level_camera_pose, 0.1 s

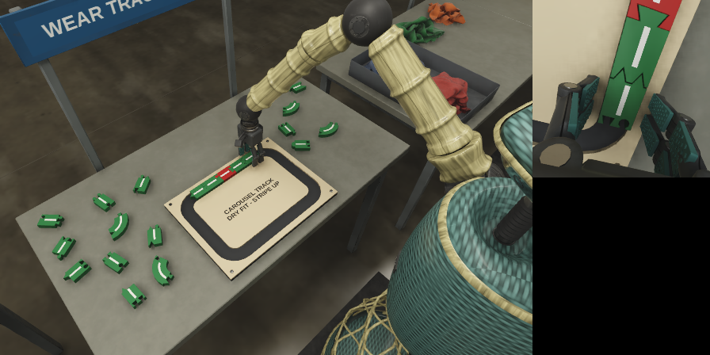R -56 1052 961, 0 100 0, -67 0 74, 66. Base. Camera 1090, 0 78 63, 100 0 0
R486763490500600500433500574066 B500500500

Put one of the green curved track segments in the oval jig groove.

R486761490500600500434500575066
